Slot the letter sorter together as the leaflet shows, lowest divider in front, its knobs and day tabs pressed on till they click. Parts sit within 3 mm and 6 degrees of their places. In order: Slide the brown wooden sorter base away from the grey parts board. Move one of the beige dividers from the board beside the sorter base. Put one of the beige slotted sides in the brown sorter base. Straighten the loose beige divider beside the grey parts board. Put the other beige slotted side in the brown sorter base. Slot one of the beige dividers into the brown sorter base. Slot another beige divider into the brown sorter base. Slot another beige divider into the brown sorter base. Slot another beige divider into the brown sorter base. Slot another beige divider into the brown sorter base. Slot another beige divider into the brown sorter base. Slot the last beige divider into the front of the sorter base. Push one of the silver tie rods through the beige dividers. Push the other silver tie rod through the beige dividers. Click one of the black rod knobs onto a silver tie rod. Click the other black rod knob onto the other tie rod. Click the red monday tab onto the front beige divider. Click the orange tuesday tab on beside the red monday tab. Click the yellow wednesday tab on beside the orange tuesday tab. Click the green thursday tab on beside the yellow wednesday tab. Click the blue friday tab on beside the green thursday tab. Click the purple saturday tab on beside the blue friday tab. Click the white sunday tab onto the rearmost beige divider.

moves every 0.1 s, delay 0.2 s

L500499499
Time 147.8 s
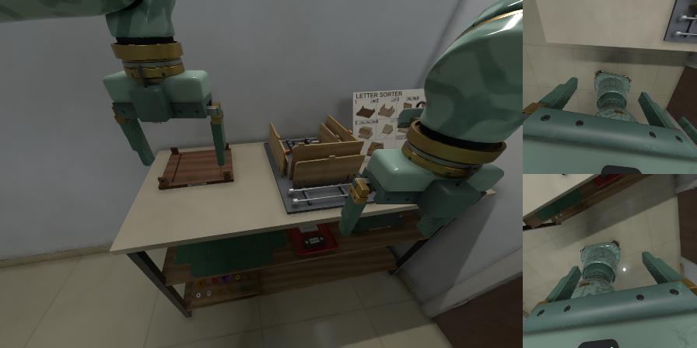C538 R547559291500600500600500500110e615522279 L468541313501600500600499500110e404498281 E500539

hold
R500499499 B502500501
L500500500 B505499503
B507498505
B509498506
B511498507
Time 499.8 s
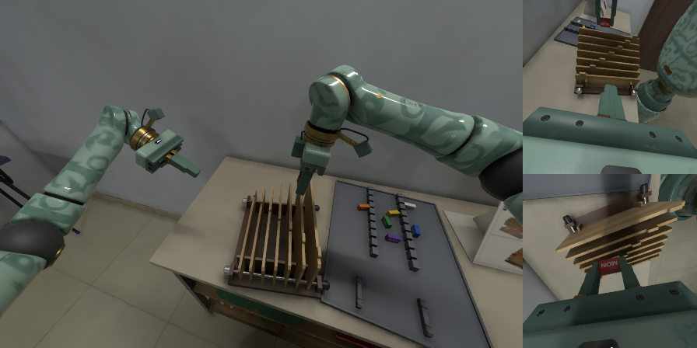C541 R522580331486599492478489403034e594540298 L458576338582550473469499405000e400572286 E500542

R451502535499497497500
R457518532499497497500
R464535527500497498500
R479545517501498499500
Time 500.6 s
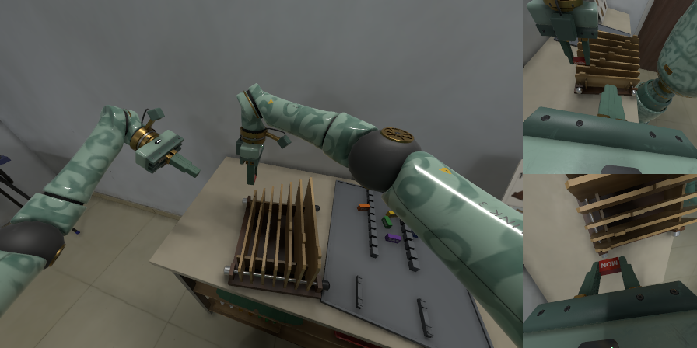C541 R494597351495599487484486402034e545539304 L458576338582550473469500405000e400572286 E500542

hold
R501500500
hold
hold
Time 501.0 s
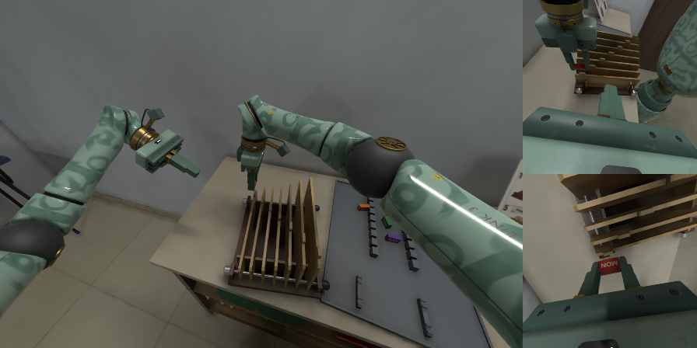C541 R494601351494599488484487402034e545543304 L458576338582550473469500405000e400572286 E500542

R498503500
R497506500499501501500
R498509500
R499509500
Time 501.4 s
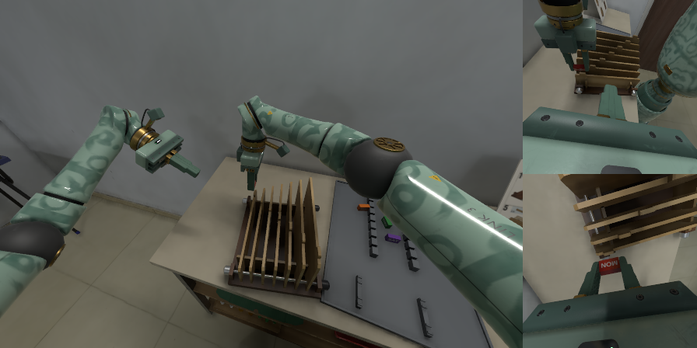C541 R493602351494599487484486402034e545543304 L458576338582550473469500405000e400572286 E500542

R500507499
R501503499
R502501498
R503501497
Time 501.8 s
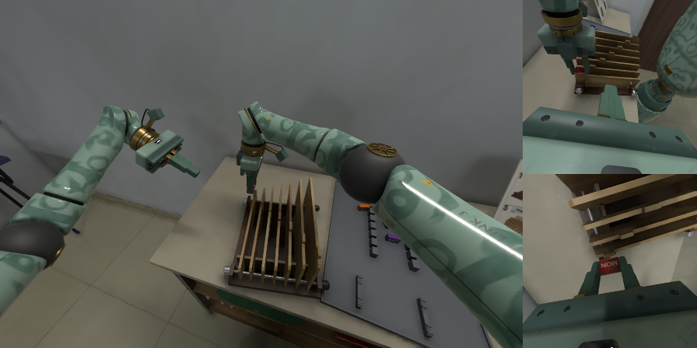C541 R493605351493599486483486402034e543545304 L458576338582550473469500405000e400572286 E500542

R504501496
R506500496501500501500
R504500496503500507500e530512502
R503501497505500514500
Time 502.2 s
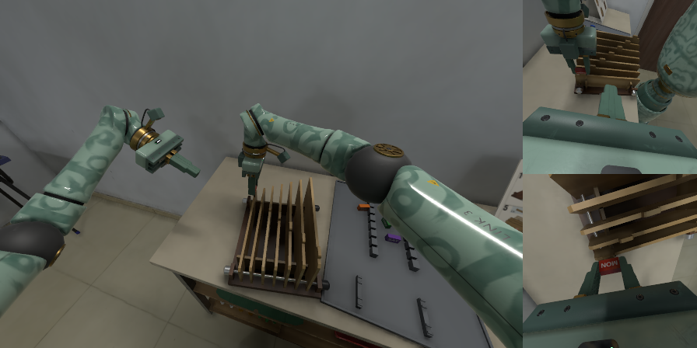C541 R495606350493599487483486402034e548546304 L458576338582550473469500405000e400572286 E500542

R503501498507500518500
R503501499508500518500
R501502499509500517500
R499502499509500514500
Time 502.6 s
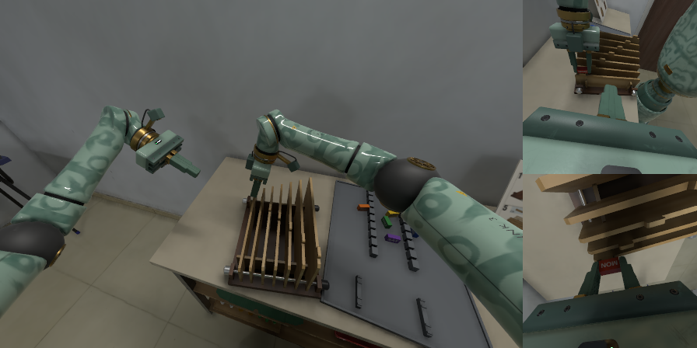C541 R495607350474597495486491401034e561553305 L458577338582550473469500405000e400573286 E500542

R497501500506500509500
R496500502
hold
hold
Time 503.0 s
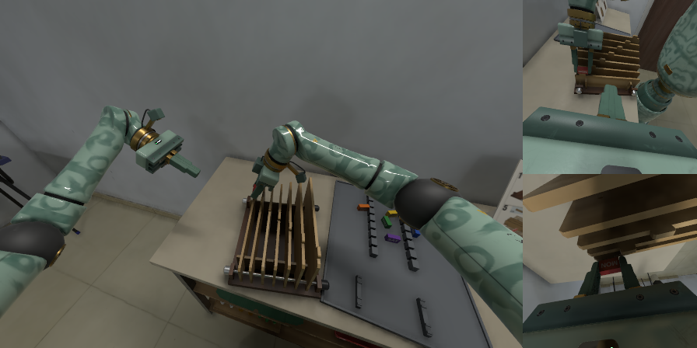C541 R495607350459591505486499401034e573562301 L458577338582550473469500405000e400573286 E500542

hold
hold
hold
R500503500
R500507500
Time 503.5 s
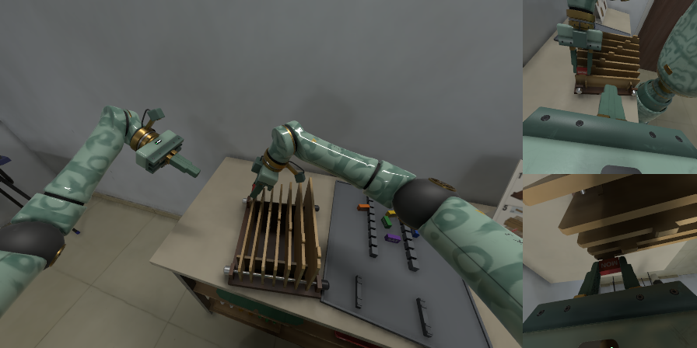C541 R495607350459591505486499401034e573562302 L458577338582550473469500405000e400573286 E500542

R500509499
R500508499
R501506499
hold
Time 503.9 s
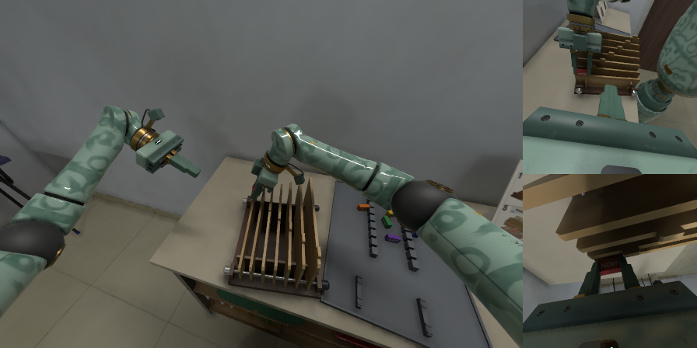C541 R494610350459591505486499401034e572563301 L458577338582550473469500405000e400573286 E500542

hold
hold
R500503499
R500500499500500500510
hold
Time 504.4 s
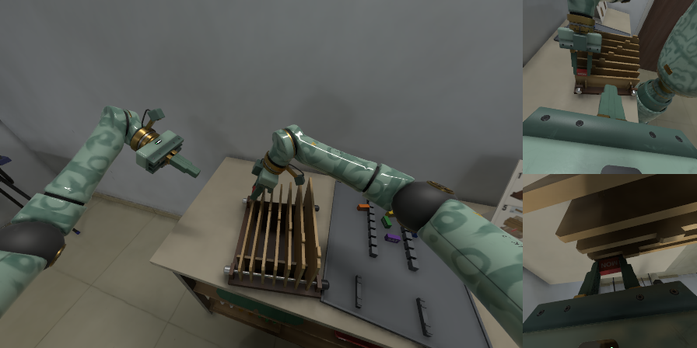C541 R495610350458591505486499401034e573563301 L458577339582550473469500405000e400573286 E500542

hold
R500498499
hold
R500495500
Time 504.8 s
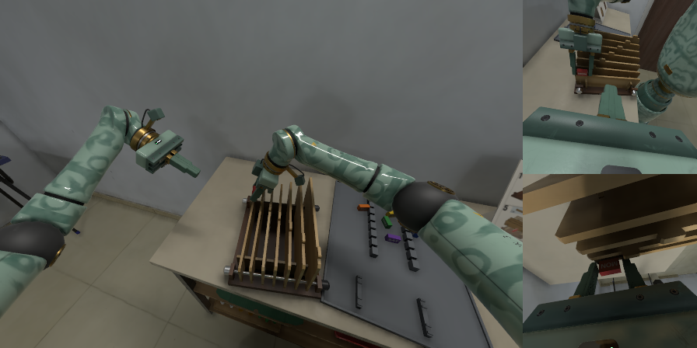C541 R495610350458591505486499401044e573563301 L458577338582550473469500405000e400573286 E500542

R500491500
R500486499
R500485499
R497488500
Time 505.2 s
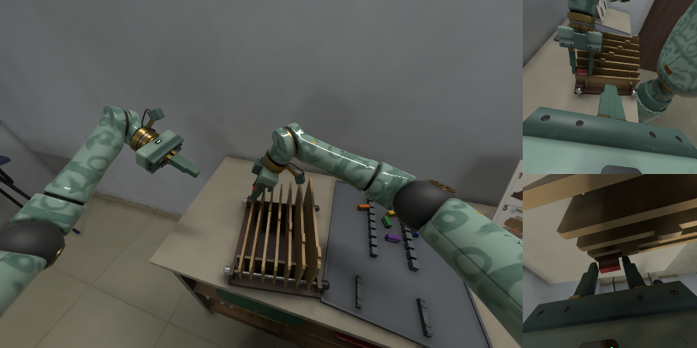C541 R495608350458591505486499401044e573562301 L458577338582550473469500405000e400573286 E500542

R495493501500500499500
R495497500
hold
hold
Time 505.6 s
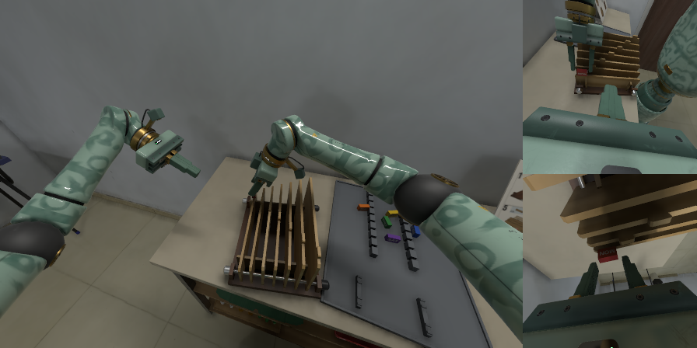C541 R493603350458591505486499401044e572559302 L458577338582550473469500405000e400573286 E500542

R501500499500500500460
R500500500500500500460
R500499500500500500461
R500499499
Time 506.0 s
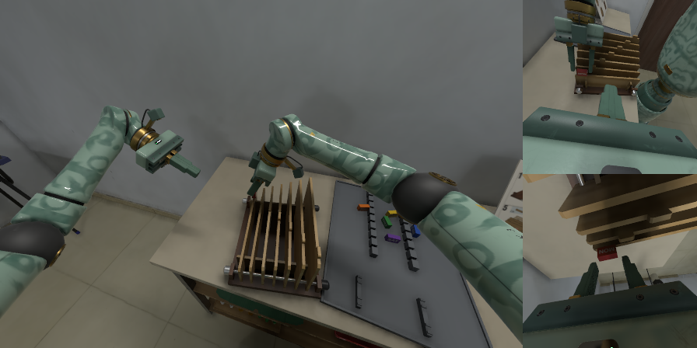C541 R493603350459591505486499401039e572559302 L458577338582550473469500405000e400573286 E500542

hold
hold
hold
R500503500
R500507500
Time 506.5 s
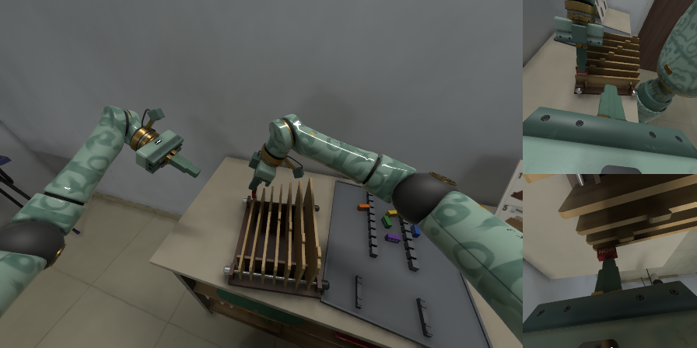C541 R493603350459591505486499401000e572559302 L458577338582550473469500405000e400573286 E500542

R500509499
R500511499
R500511500
hold
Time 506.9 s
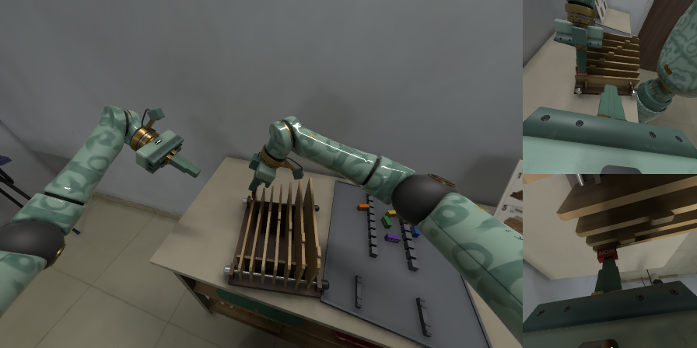C541 R493605351458591506486500401000e571560303 L458577339582550473469500405000e400573286 E500542

hold
R501507499
R501503499
R500499499
R500496499
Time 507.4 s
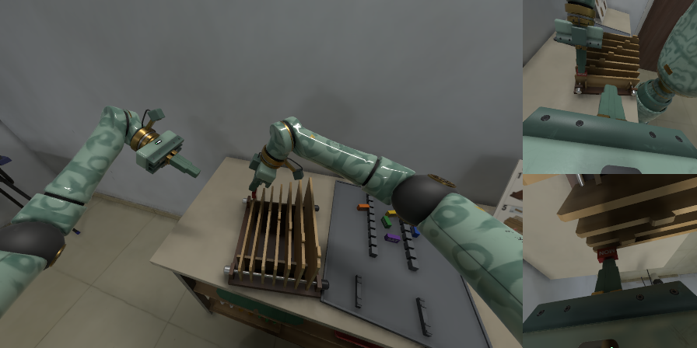C541 R493605351458591506486500401000e572560302 L458577339582550473469500405000e400573286 E500542

R500495499
hold
R500499500
hold
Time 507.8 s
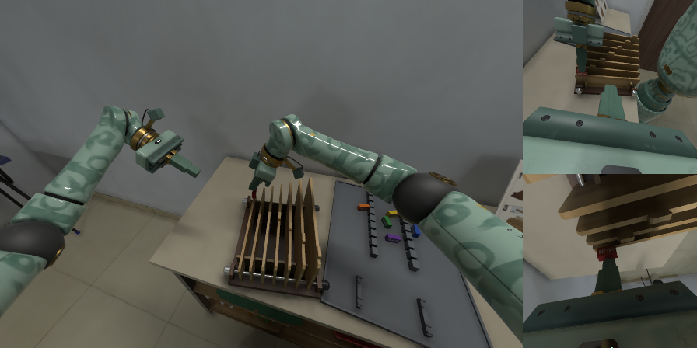C541 R493603350459591505486499401000e572559302 L458577338582550473469500405000e400573286 E500542

R500498500
R501493499
R504487500500500499500
R518482504499499496500
